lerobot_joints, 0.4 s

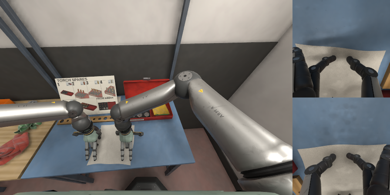R joints 92 -11 -114 94 -65 0 14, 380 113 25, 0 0 -100, -100 0 0, 26, tips 0 -23 145, 23 102 129, 0 21 147, -23 102 130. L joints 96 62 -123 124 -66 -13 -31, 380 313 24, 0 1 -100, 100 0 0, 26, tips 0 23 145, 23 -100 132, 0 -21 147, -23 -102 129. Torso joints 790. Base. Head 0 45. Camera 136 3 669, 70 0 -71, 0 -100 0
{"right_j1.pos": 92.2, "right_j2.pos": -10.7, "right_j3.pos": -114.4, "right_j4.pos": 93.9, "right_j5.pos": -65.3, "right_j6.pos": 0.2, "right_j7.pos": 14.0, "right_grip.pos": 21, "right_thumb_x.pos": 0.0, "right_thumb_y.pos": -22.8, "right_thumb_z.pos": 144.9, "right_index_x.pos": 23.0, "right_index_y.pos": 102.4, "right_index_z.pos": 129.4, "right_middle_x.pos": 0.0, "right_middle_y.pos": 21.1, "right_middle_z.pos": 146.6, "right_ring_x.pos": -23.0, "right_ring_y.pos": 102.3, "right_ring_z.pos": 129.5, "left_j1.pos": 95.9, "left_j2.pos": 62.2, "left_j3.pos": -123.0, "left_j4.pos": 124.4, "left_j5.pos": -65.8, "left_j6.pos": -13.4, "left_j7.pos": -31.4, "left_grip.pos": 21, "left_thumb_x.pos": 0.0, "left_thumb_y.pos": 22.8, "left_thumb_z.pos": 145.1, "left_index_x.pos": 23.0, "left_index_y.pos": -100.0, "left_index_z.pos": 131.5, "left_middle_x.pos": 0.0, "left_middle_y.pos": -21.0, "left_middle_z.pos": 146.6, "left_ring_x.pos": -23.0, "left_ring_y.pos": -102.4, "left_ring_z.pos": 128.9, "t1.pos": 790.4, "forward.pos": 0.0, "left.pos": 0.0, "turn_left.pos": 0.0, "pan.pos": 0.0, "tilt.pos": 45.0}

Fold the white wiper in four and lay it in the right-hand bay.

{"right_j1.pos": 91.8, "right_j2.pos": -10.7, "right_j3.pos": -114.7, "right_j4.pos": 93.7, "right_j5.pos": -65.0, "right_j6.pos": -0.1, "right_j7.pos": 13.8, "right_grip.pos": 21, "right_thumb_x.pos": 0.0, "right_thumb_y.pos": -22.4, "right_thumb_z.pos": 144.9, "right_index_x.pos": 23.0, "right_index_y.pos": 102.8, "right_index_z.pos": 129.2, "right_middle_x.pos": 0.0, "right_middle_y.pos": 20.7, "right_middle_z.pos": 146.5, "right_ring_x.pos": -23.0, "right_ring_y.pos": 102.5, "right_ring_z.pos": 129.5, "left_j1.pos": 94.8, "left_j2.pos": 62.3, "left_j3.pos": -122.1, "left_j4.pos": 124.0, "left_j5.pos": -65.7, "left_j6.pos": -13.8, "left_j7.pos": -31.7, "left_grip.pos": 21, "left_thumb_x.pos": 0.0, "left_thumb_y.pos": 22.4, "left_thumb_z.pos": 145.0, "left_index_x.pos": 23.0, "left_index_y.pos": -103.8, "left_index_z.pos": 127.8, "left_middle_x.pos": 0.0, "left_middle_y.pos": -20.6, "left_middle_z.pos": 146.6, "left_ring_x.pos": -23.0, "left_ring_y.pos": -102.4, "left_ring_z.pos": 128.8, "t1.pos": 790.3, "forward.pos": -0.1, "left.pos": 0.0, "turn_left.pos": 0.0, "pan.pos": 0.0, "tilt.pos": 45.0}
